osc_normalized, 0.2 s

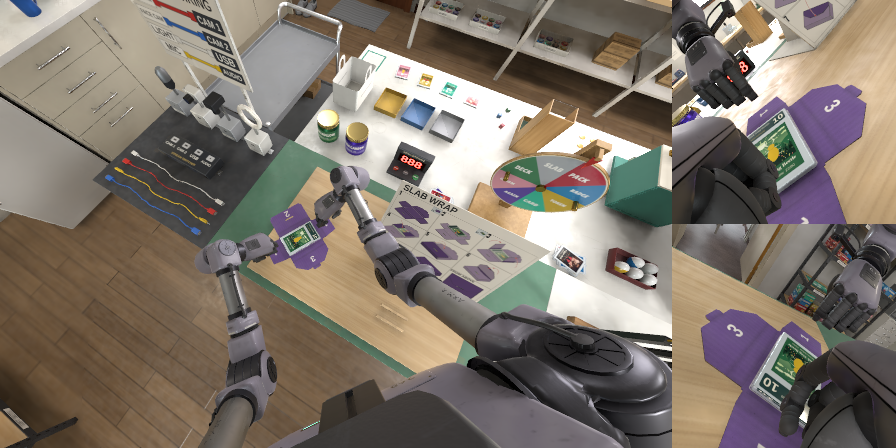R 497 -93 38, -2 10 -99, -18 98 10, 15, tips 15 18 108, 22 53 102, 5 43 74, -11 40 66, -27 37 60. L 454 137 38, 2 -10 -99, -18 98 -11, 9, tips 16 -17 109, 21 -38 67, 5 -44 74, -11 -40 66, -27 -38 60. Base. Camera 210 -19 847, 31 -12 -94, -36 -93 0

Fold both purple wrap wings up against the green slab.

[0.000, 0.000, 0.000, 0.000, 0.000, 0.000, 0.77, 0.000, 0.000, 0.000, -0.004, -0.041, -0.033, 0.000, 0.000, 0.000, 0.000, 0.000, 0.000, 0.000, 0.000, 0.000, 0.000, 0.000, 0.000, 0.000, 0.000, 0.000, 0.80, 0.000, 0.000, 0.000, 0.001, -0.011, -0.009, 0.000, 0.000, 0.000, 0.000, 0.000, 0.000, 0.000, 0.000, 0.000, 0.000, 0.000, 0.000]
